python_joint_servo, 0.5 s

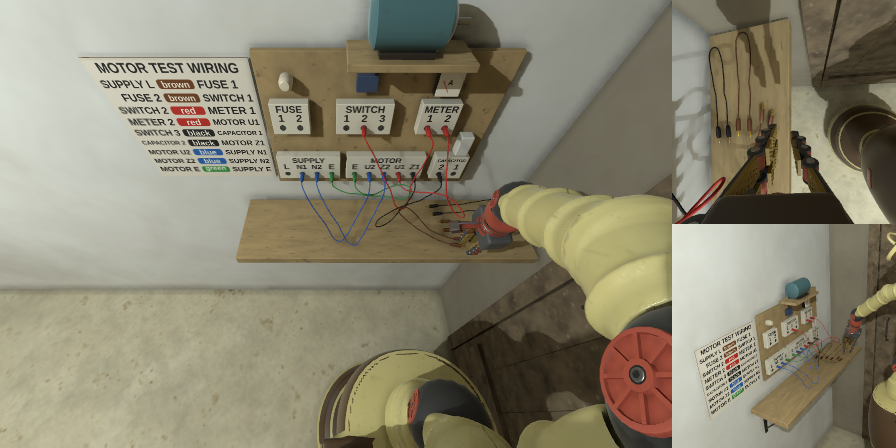R joints 26 -24 37 116 -4 33 68, 417 -201 113, 26 -17 -95, -96 0 -27, 21. Torso joints 120. Base. Camera 46 187 743, 59 -2 -81, -4 -100 0
arm.servo_j([0.457, -0.419, 0.649, 2.019, -0.066, 0.575, 1.186])
arm.gripper.move(0.021)
torso.move(0.120)
base.move(0.000, 0.000, 0.000)

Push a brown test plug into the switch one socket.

arm.servo_j([0.467, -0.234, 0.687, 1.886, 0.049, 0.553, 1.403])
